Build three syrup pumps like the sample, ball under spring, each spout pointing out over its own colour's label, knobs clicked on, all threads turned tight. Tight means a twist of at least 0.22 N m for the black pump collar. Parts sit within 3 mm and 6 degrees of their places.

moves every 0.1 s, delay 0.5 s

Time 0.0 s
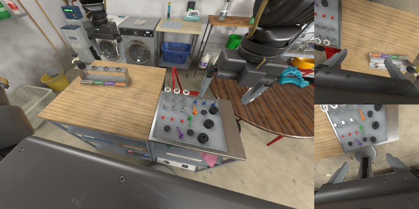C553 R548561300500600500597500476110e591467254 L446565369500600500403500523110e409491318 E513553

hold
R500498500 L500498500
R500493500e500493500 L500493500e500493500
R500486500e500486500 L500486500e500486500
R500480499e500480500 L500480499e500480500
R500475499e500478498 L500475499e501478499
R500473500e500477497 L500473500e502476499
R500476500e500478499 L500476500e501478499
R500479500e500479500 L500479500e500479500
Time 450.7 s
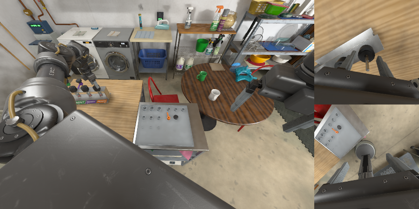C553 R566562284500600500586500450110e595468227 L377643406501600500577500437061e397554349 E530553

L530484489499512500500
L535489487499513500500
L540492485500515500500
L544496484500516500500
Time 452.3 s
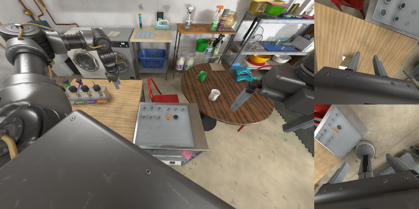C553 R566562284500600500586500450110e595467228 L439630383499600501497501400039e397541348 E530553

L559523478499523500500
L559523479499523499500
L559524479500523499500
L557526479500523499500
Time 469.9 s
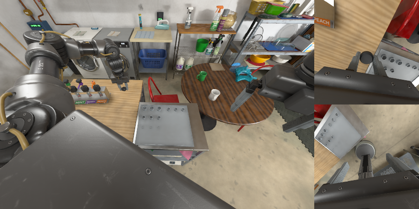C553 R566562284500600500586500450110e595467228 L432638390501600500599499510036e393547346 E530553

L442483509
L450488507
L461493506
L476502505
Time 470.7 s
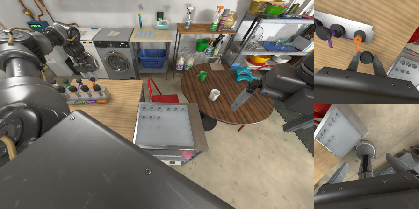C553 R566562284500600500586500450110e595468228 L382624399501600500600499507036e385544340 E530553

hold
hold
hold
hold
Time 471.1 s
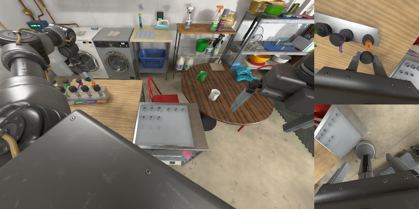C553 R566562284500600500586500450110e595468227 L376627400500600500600500507036e387545342 E530553

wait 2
L501502507
L501503513
L501504514
L500503510
L500503505
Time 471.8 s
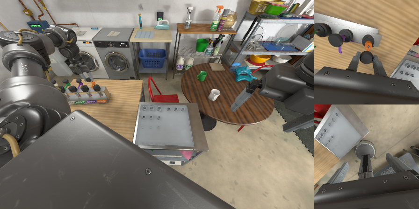C553 R566562284500600500586500450110e595468228 L377627400500600500600500507036e387545342 E530553

L499503501
L499504499
L500505499
L500505500
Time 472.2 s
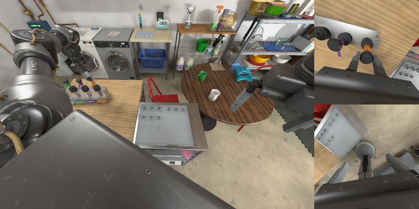C553 R566562284500600500586500450110e595468227 L377629404500600500600500507036e395547348 E530553

L500505500
hold
L500501500
hold
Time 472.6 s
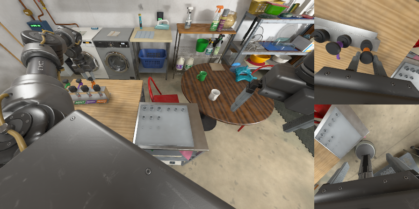C553 R566562284500600500586500450110e595468228 L377630405500600500600500507036e396548349 E530553

hold
L500500501
L499502502
L499512501
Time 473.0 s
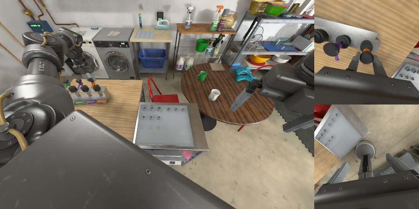C553 R566562284500600500586500450110e595468227 L377632405500600500600500507036e396549348 E530553

L500520500
L499511499
L499502500
L498498502
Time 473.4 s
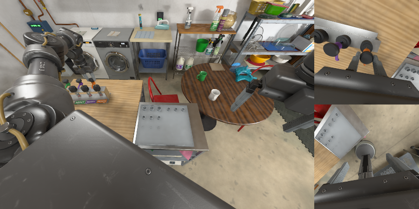C553 R566562284500600500586500450110e595468228 L377632406500600500600500507036e397550349 E530553

L499497502
L501495500
L501494499
L500495499
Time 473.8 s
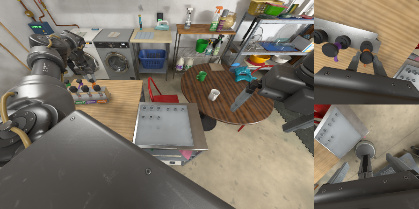C553 R566562284500600501586501450110e594468229 L375633407499600501600501507036e396551351 E530553

L499498500
hold
L500500501
hold
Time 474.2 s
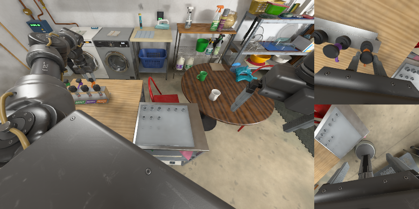C553 R566562284500600500586500450110e595467227 L377632406500600499600500507036e398549349 E530553

hold
hold
hold
hold
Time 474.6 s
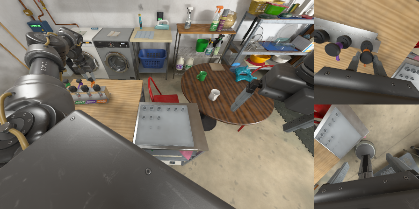C553 R566562284500600500586500450110e595468227 L376631406500600500600500507036e398549349 E530553

L500502499499505499500
L501503498498509499500
L501503498499507499500
L501503498499503500500
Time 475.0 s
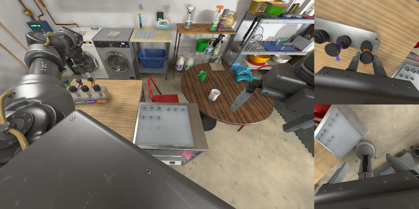C553 R566562284500600500586500450110e595468228 L376631406500600500600500507036e397549349 E530553

L501502498
L501501498499500500517
hold
hold
